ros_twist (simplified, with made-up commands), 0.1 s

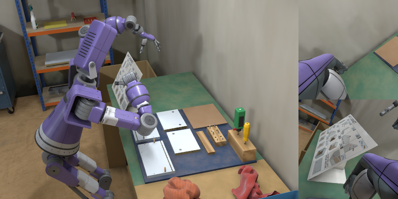R 352 137 1008, 2 10 -99, 41 91 10, 0, tips 21 45 80, 17 48 124, 6 43 75, -10 40 66. L 503 364 1199, 0 0 -100, -100 1 0, 96, tips 15 12 123, 21 -106 124, 4 -106 125, -13 -107 122. Base. Camera 136 -1660 1999, 14 86 -49, 98 -20 -6

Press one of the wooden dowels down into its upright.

right_twist: {linear: {x: -0.002, y: -0.004, z: -0.134}, angular: {x: 0.34, y: -0.07, z: 0.33}}
right_gripper: {position: 0.000}
right_thumb: {thumb_x: 0.000, thumb_y: 0.000, thumb_z: 0.000}
right_index: {index_x: 0.000, index_y: 0.000, index_z: 0.000}
right_middle: {middle_x: 0.000, middle_y: 0.000, middle_z: 0.000}
right_ring: {ring_x: 0.000, ring_y: 0.000, ring_z: 0.000}
left_twist: {linear: {x: 0.000, y: 0.000, z: 0.000}, angular: {x: 0.00, y: 0.00, z: 0.00}}
left_gripper: {position: 0.096}
left_thumb: {thumb_x: 0.000, thumb_y: 0.000, thumb_z: 0.000}
left_index: {index_x: 0.000, index_y: 0.000, index_z: 0.000}
left_middle: {middle_x: 0.000, middle_y: 0.000, middle_z: 0.000}
left_ring: {ring_x: 0.000, ring_y: 0.000, ring_z: 0.000}
cmd_vel: {linear: {x: 0.000, y: 0.000}, angular: {z: 0.00}}
